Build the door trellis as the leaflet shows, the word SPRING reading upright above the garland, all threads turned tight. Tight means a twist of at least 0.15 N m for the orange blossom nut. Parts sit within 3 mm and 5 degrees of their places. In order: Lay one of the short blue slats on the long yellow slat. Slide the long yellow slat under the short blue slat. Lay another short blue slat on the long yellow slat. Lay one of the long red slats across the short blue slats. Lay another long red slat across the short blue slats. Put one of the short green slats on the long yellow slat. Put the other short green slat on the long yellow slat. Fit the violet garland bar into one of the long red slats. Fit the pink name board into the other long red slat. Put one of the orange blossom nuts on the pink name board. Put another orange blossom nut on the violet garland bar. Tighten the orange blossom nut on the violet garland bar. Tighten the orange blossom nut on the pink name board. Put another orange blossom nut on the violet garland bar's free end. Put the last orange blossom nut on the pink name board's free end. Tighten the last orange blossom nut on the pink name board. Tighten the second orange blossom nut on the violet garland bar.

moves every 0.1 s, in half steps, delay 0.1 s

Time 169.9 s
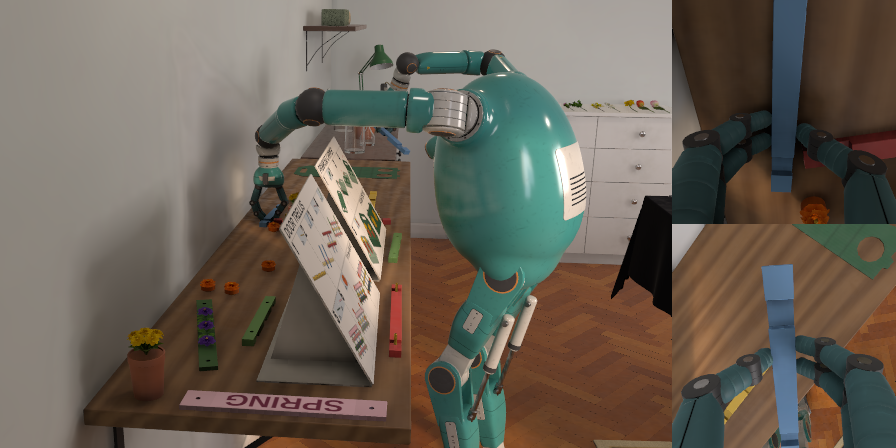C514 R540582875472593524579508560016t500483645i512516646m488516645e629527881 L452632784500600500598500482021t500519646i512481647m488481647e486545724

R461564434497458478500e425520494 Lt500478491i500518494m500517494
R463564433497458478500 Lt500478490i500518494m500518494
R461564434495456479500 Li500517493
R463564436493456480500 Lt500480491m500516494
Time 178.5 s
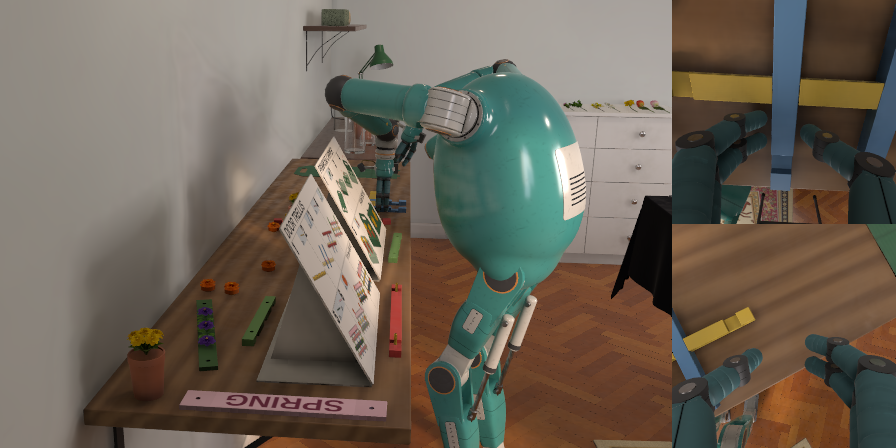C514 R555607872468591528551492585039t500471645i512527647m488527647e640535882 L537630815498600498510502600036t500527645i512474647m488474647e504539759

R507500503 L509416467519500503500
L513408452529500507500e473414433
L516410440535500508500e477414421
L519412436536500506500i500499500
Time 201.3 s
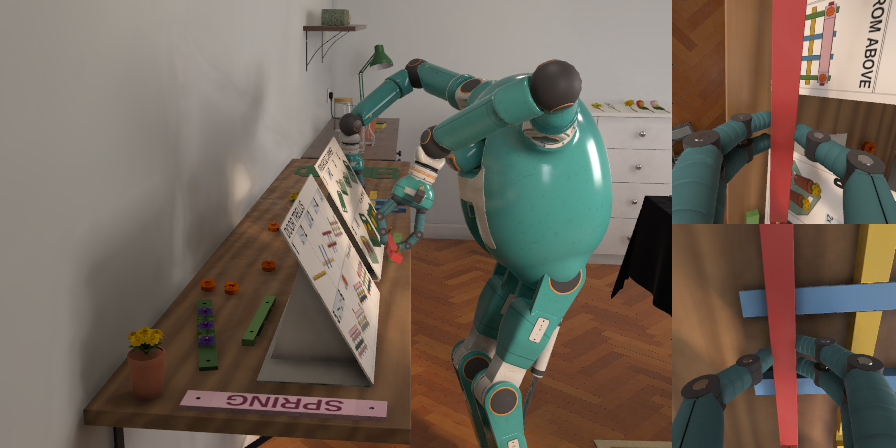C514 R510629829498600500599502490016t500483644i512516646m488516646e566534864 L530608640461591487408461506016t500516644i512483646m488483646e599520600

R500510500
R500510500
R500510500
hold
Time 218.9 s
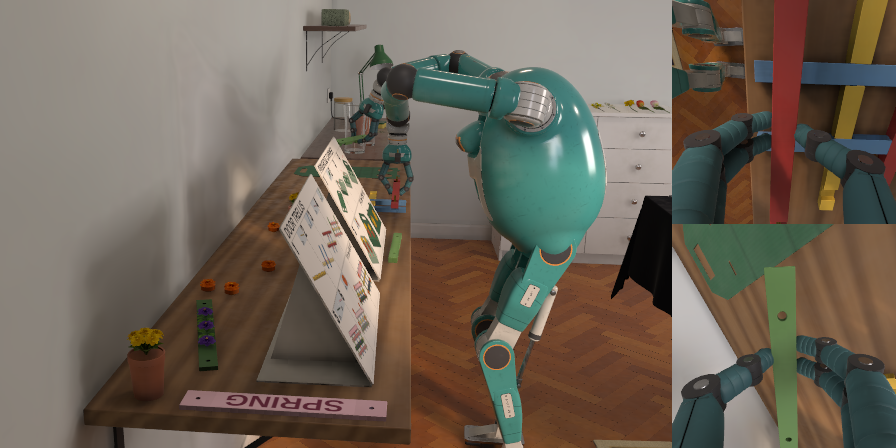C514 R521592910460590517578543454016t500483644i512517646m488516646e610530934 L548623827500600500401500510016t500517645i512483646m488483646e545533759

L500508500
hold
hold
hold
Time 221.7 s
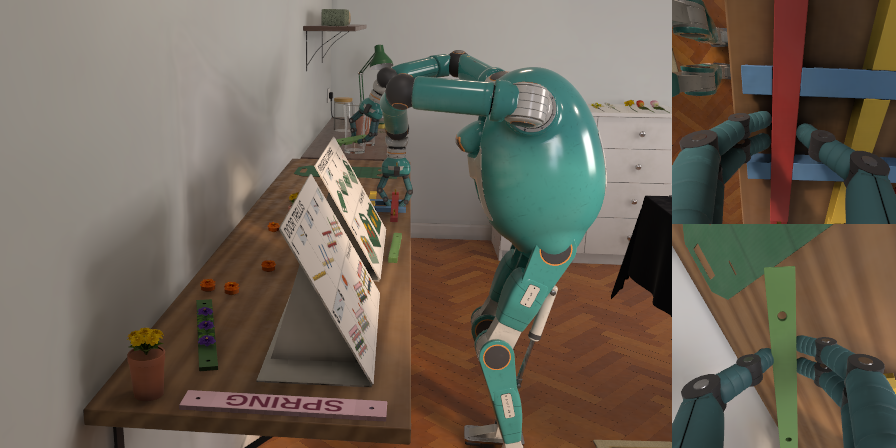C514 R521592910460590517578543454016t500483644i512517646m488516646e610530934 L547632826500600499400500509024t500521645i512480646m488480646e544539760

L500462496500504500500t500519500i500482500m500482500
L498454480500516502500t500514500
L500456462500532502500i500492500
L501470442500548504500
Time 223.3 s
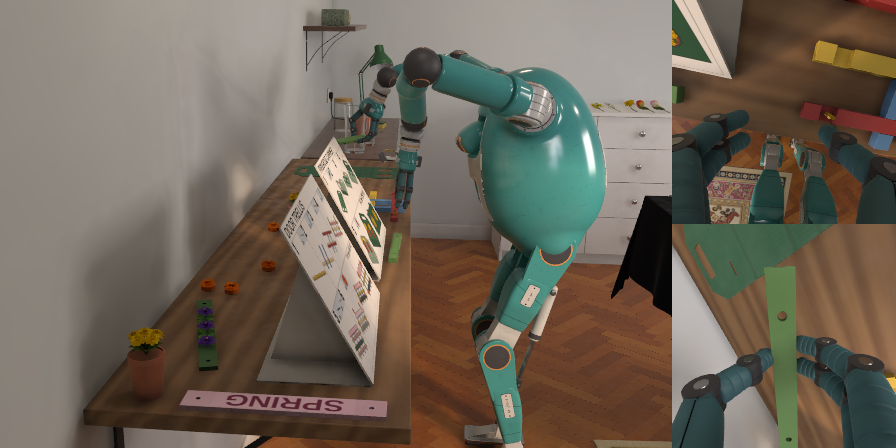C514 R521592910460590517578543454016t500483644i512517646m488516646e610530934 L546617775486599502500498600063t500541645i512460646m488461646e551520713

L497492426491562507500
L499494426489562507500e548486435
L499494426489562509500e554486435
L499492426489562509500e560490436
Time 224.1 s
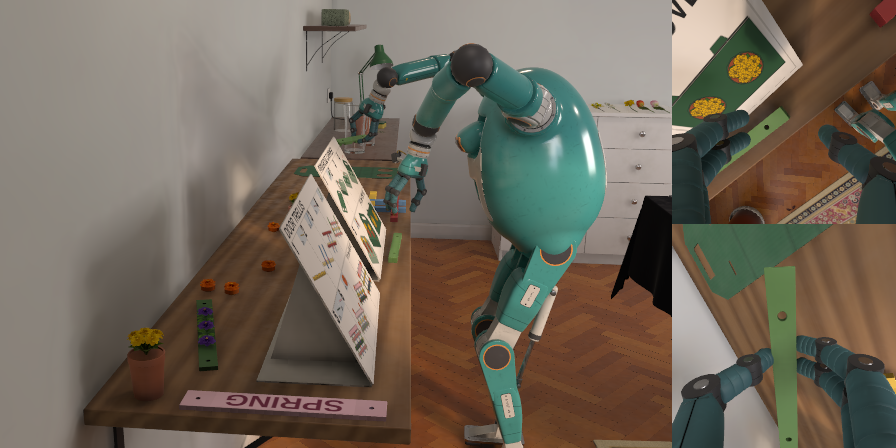C514 R521592910460590517578543454016t500483644i512517646m488516646e610530934 L545614741477597503579517559063t500541645i512460646m488461646e575516682

L499492428485560509500e590530437
L499492426483560510500e593530447
L497496426483560508500
L498506434485554507500
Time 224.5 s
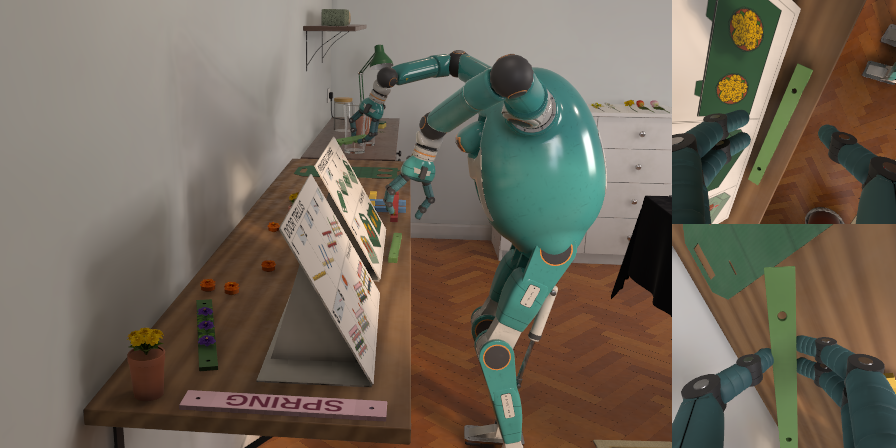C514 R521593910460590517578543454016t500483644i512517646m488516646e610530934 L545613725472596504595527516063t500541645i512460646m488461646e595521668

L497516446487544507500
L499530468490526505500
L501536486496512502500
L500524498
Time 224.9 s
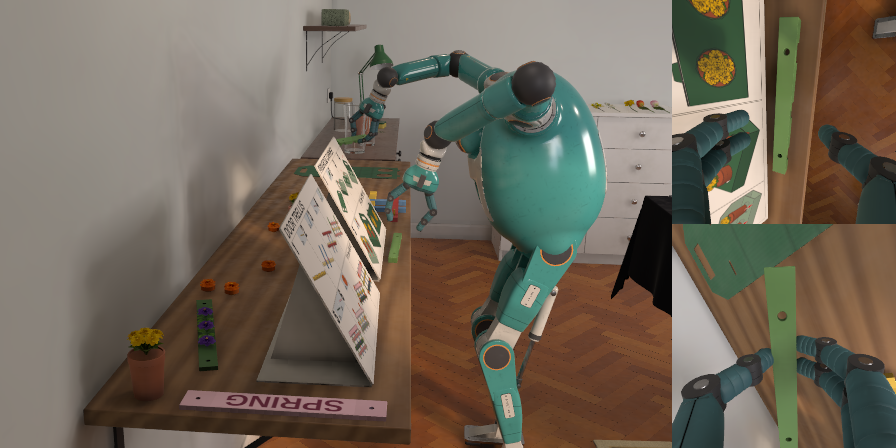C514 R521592910460590517577544454016t500483644i512517646m488516646e610530934 L545617715469595504594531488063t500541645i512460646m488461646e606525664

hold
hold
hold
L500500500t500481500i500494500m500493500
Lt500480499
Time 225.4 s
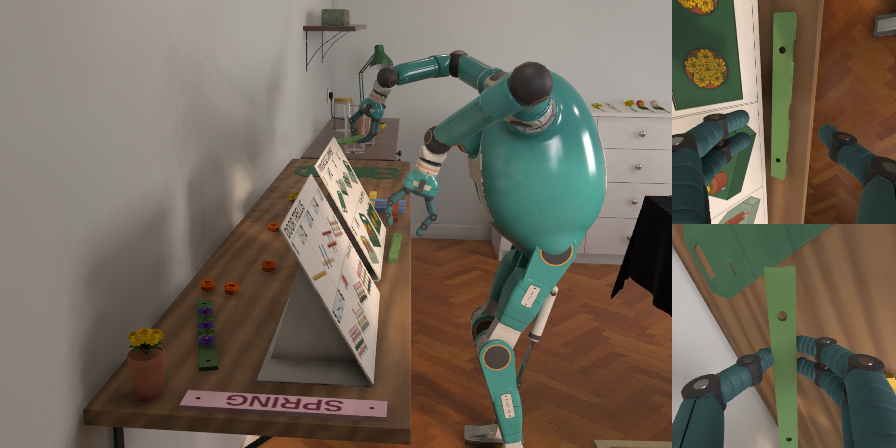C514 R521592910460590517578543454016t500483644i512517646m488516646e610530934 L545619715469595504594531487063t500541646i512460646m488461646e605525664

Lt500472492
Lt500472488
Lt500475488
Lt500480490
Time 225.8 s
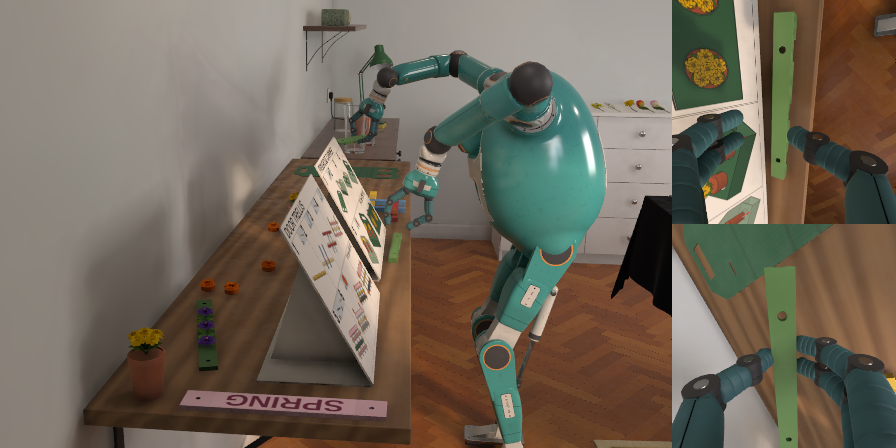C514 R521592910460590517578543454016t500483644i512517646m488516646e610530934 L545619715469595504594531487035t500507637i512455646m488454646e605525664

Lt500483491
Lt500484491
Lt500488492
hold
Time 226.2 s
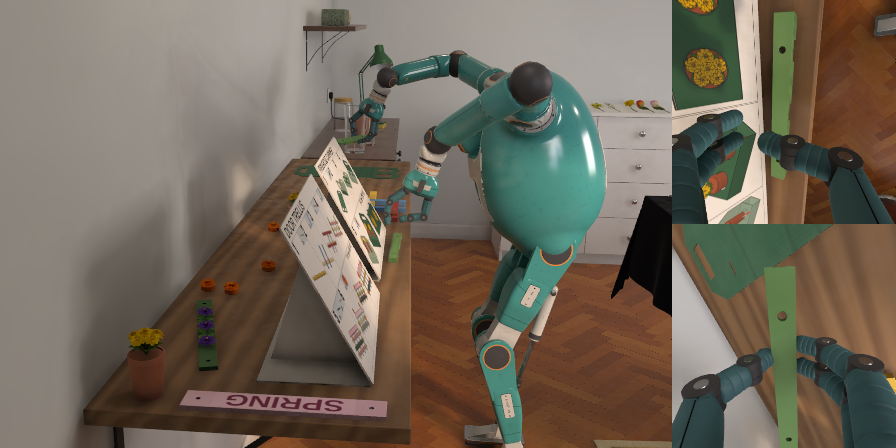C514 R521592910460590517578543454016t500483644i512517646m488516646e610530934 L545619715469595504594531487014t500486626i512455646m488454646e605525664

hold
Lt500499498
L500504500t500499495
L502520498t500500496
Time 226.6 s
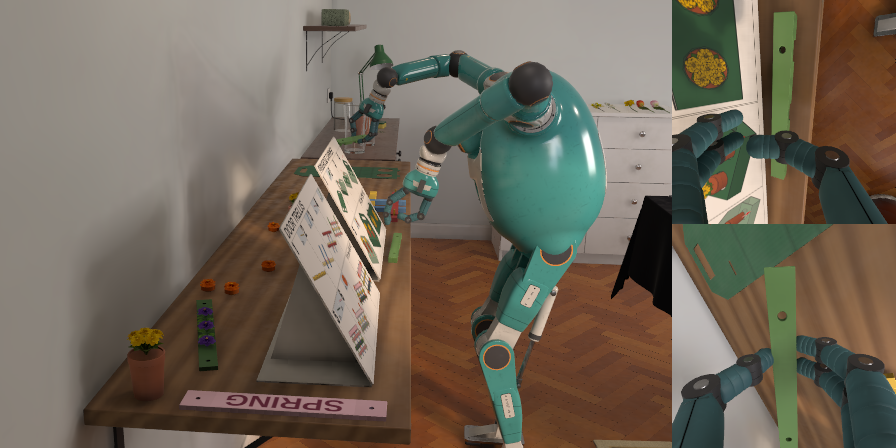C514 R521592910460590517578543454016t500483644i512517646m488516646e610530934 L545619715469595504594531487009t500480622i512455646m488454646e605525664

L504540496500500498500t500500497
L502554496t500500496
L502558498t500499496e459518508
L504546500500498500500e470520505
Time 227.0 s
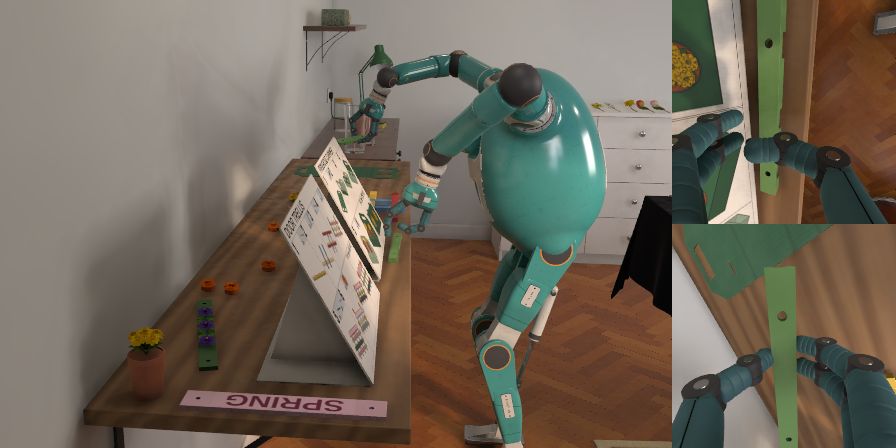C514 R521592910460590517578543454016t500483644i512517646m488516646e610530934 L545629715470595504594531487008t500480616i512455646m488454646e599526666

L510530497500498500500
L520516496
L532502495
L526484498t500500501
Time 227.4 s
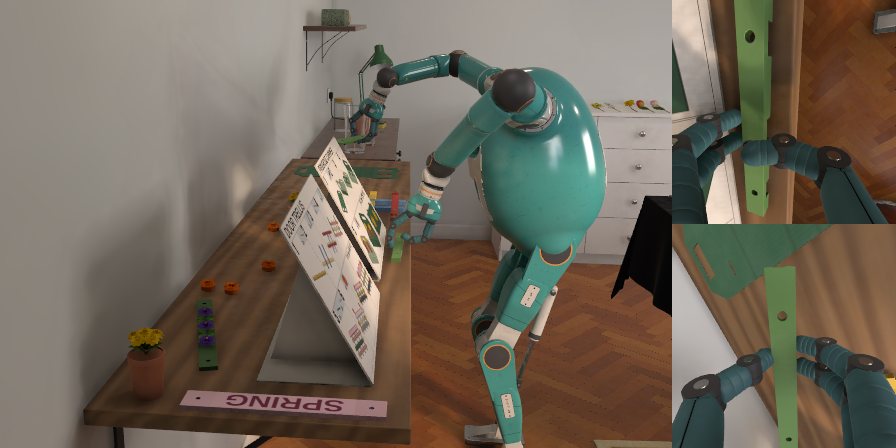C514 R521593910460590517578543454016t500483644i512517646m488516646e610530934 L549635714470595504594531487008t500479614i512454646m488454646e596529666

L512470499
L500462500t500500502
L496460500t500500501
L496474500t500500498
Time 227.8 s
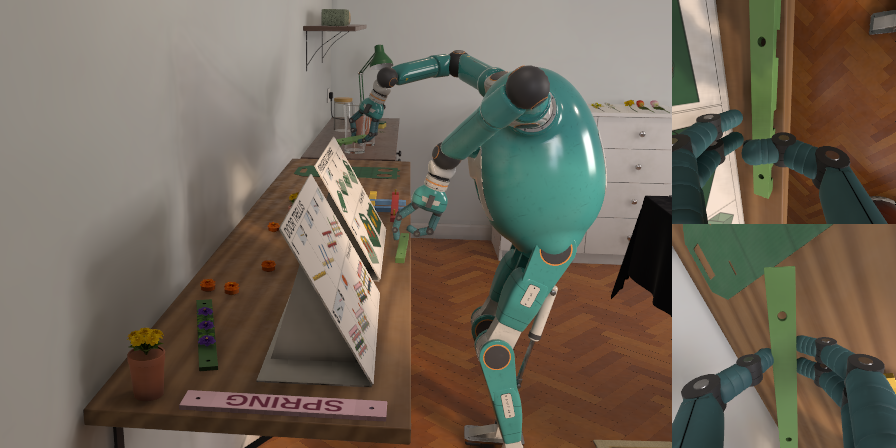C514 R521592910460590517578543454016t500483644i512517646m488516646e610530934 L551628714470595504594531487008t500479615i512454646m488454646e603527664

hold
hold
hold
L496486504500500496500t500511513i500518500m500519500
L491470513497500490500t500548532
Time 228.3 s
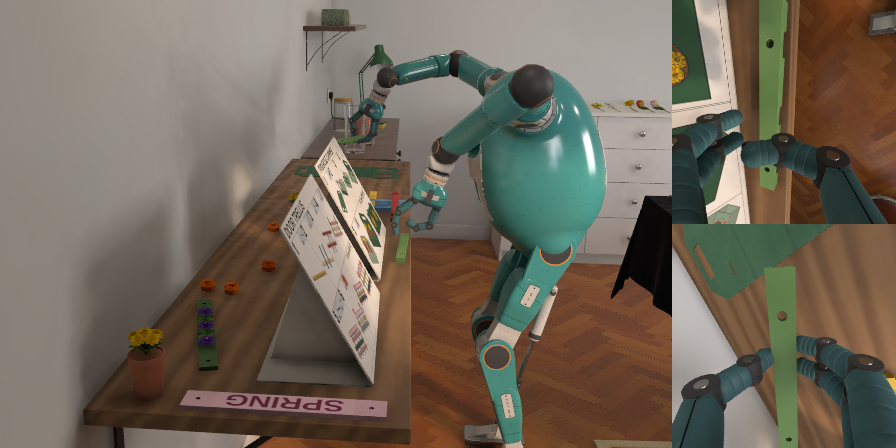C514 R521592910460590517578543454016t500483644i512517646m488516646e610530934 L551626714470595504594531487008t500479613i512454646m488454646e605526664

L484454526496500478500t500545529
L479450536495500466500t500535517
L479462538495500464500t500516504m500502500
Rt500519492m500482492 L483484536497502470500
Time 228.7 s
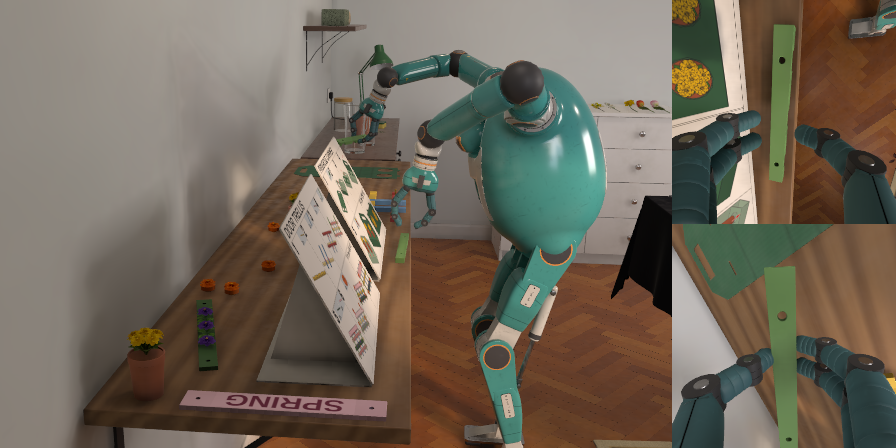C514 R521592910460590517577544454016t500483644i512517646m488516646e610530934 L548617719485599501598515487033t500522644i512471646m488472646e598524667

L490508523498500482500t500503500
L497522508e469498515
L500518500500500498500
hold
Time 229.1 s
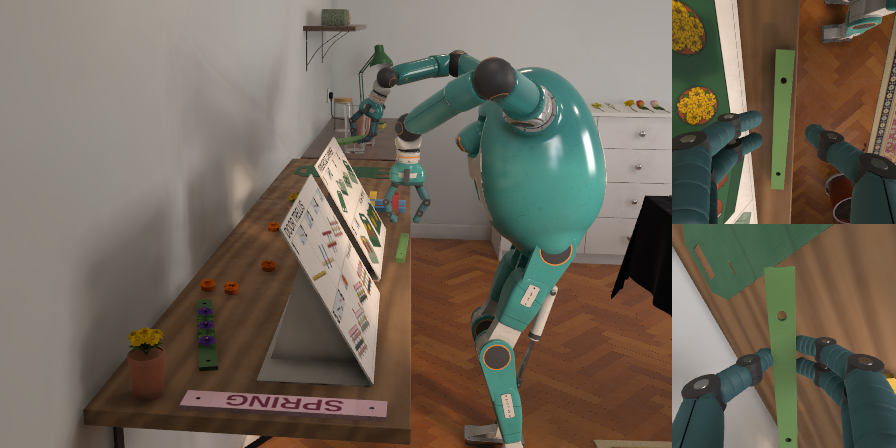C514 R521592910460590517578543454016t500483645i512516646m488516645e610530934 L546617724500600500599500486039t500528645i512472646m488472646e586523672

hold
hold
L500518500t500498500i500501500m500501500
L498536502t500491498i500506499m500506499
L496550502t500498500i500501500m500501500
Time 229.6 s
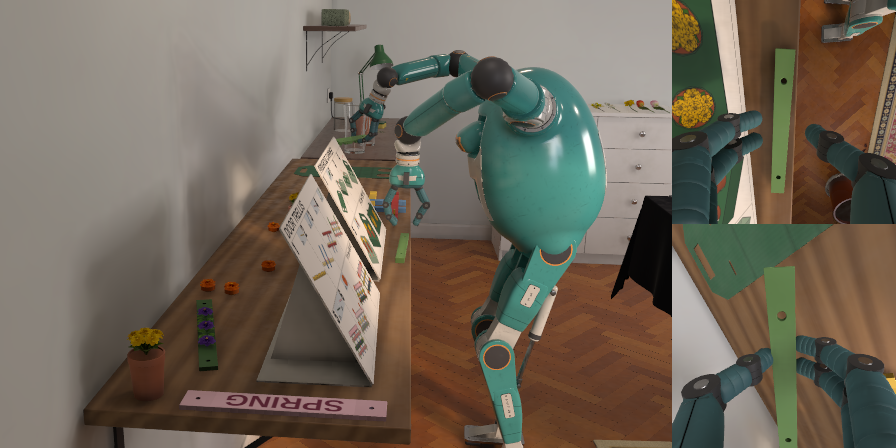C514 R521592910460590517577544454016t500483645i512516646m488516645e610530934 L546619724500600500599500486039t500528645i512472646m488472646e585523673

L496556500502502500500t500491498i500507499m500507499
L500550500t500502501i500501501m500500501
L500536500
L500518500
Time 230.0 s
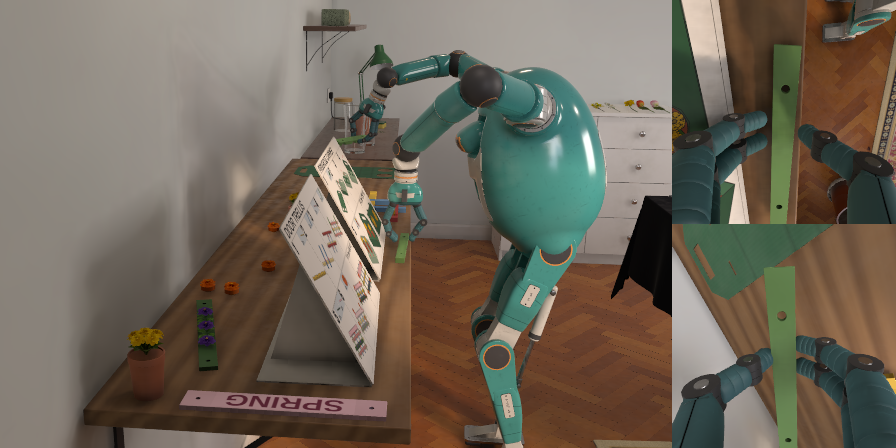C514 R521592910460590517578543454016t500483645i512516646m488516645e610530934 L545630724500600500599500485027t500521644i512477646m488477646e579528675

Li500499500m500499500
hold
Li500498500
R500500498500498500500 Lt500496500i500503501m500503501
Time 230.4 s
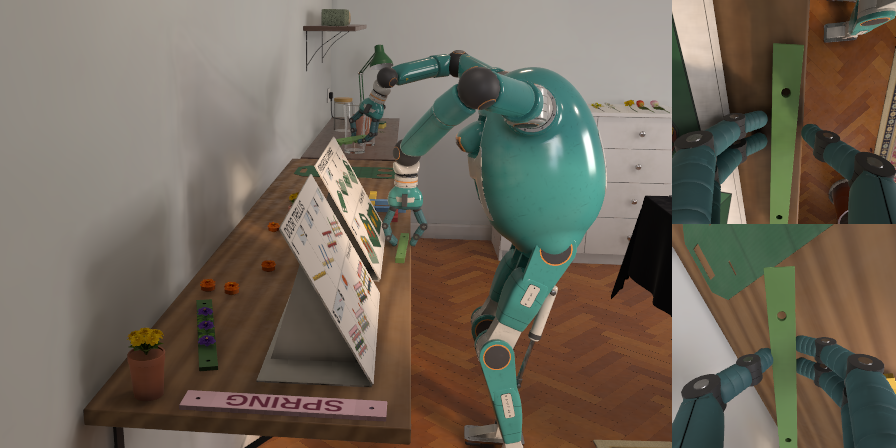C514 R521592910460590517578543454016t500483645i512516646m488516645e610530934 L545632724500600500599500485031t500525646i512477646m488477646e579528675

R499504490504490496500 Lt500495500i500504501m500509501
R500508480507478491500 Lt500495500m500504501
R501514466513462485500 Lt500495500i500506500m500505500
R500518454514450481500 Lt500495500i500506500m500506500
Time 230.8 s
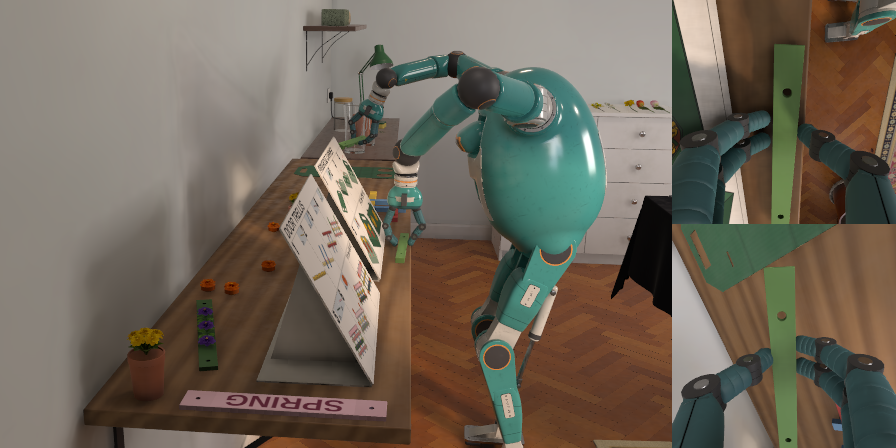C514 R521594907462591516584541466016t500483645i512516646m488516645e608531933 L545632724499600500599501485023t500520646i512480647m488480647e579528675

R499520448516446478500 Lt500494498i500506498m500507498
R499522446516442478500 Lt500485494i500512496m500512496
R501524446514440479500 Lt500479490i500516493m500516494
R501524446510440479500 L502500500t500481491i500513495m500513495
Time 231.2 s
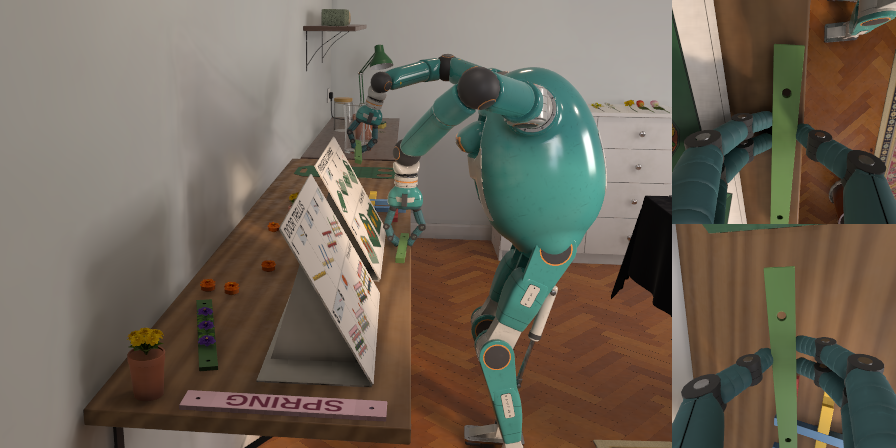C514 R521599895471595513596528509016t500483645i512516646m488516645e599533930 L545632724500600501599501485017t500518645i512483646m488483646e579528675

R499522446510438481500 L500482500i500514495m500514495
R499522448508438481500e460506478 L498462504500498500500t500482492
R501522448506438481500 L498448520502486504500e512478499
R501524448506438481500 L496448543505472508500e501474508
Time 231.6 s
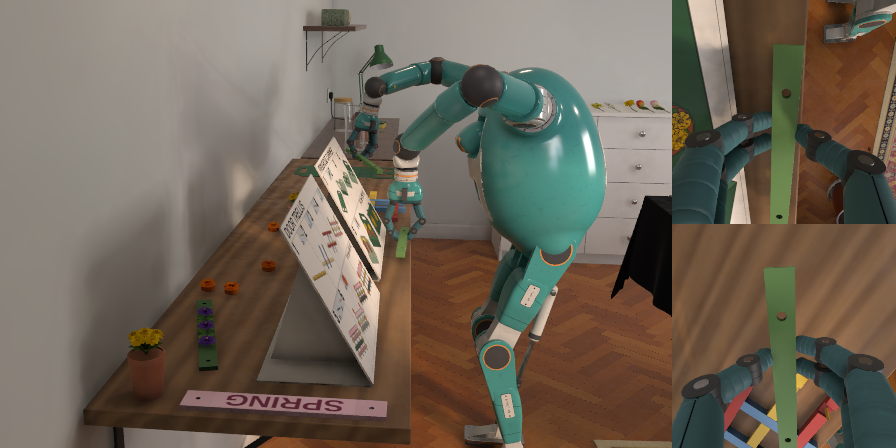C514 R522604884481598508584512553016t500483645i512516646m488516645e590536926 L545627725499600501599501487016t500517645i512484646m488484646e580527674

R501524448504438484500 L492458565507458509500e483484516
R499522448502438484500 L490468583511448513500e466492527
R503532447500436482500 L491480591513444513500e455498532
R499524448499436486500 L489478593517442512500e452498541
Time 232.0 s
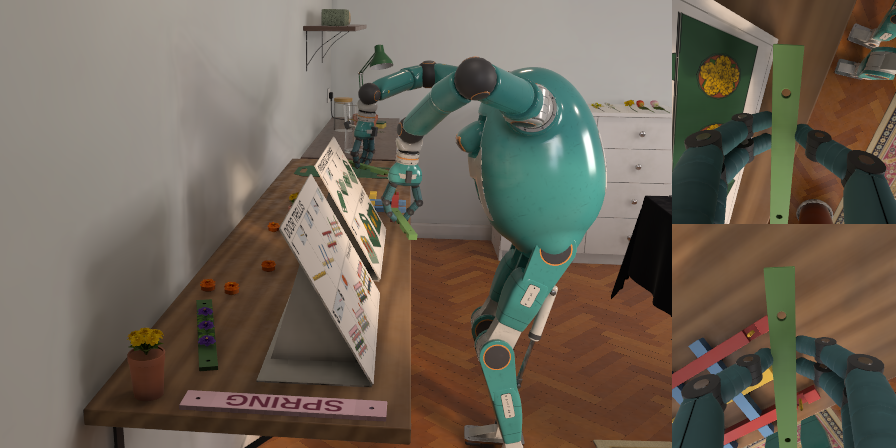C514 R522610872491600504551501586016t500483645i512516646m488516645e582539920 L543619740490599505597509520016t500517645i512484646m488484646e577523678

R499530452497442488500 L489476593519440512500
R502542460497450488500 L491480591521440510500
R502542474497468494500 L489478593523442510500
R501542490500486498500 L489480593525444510500
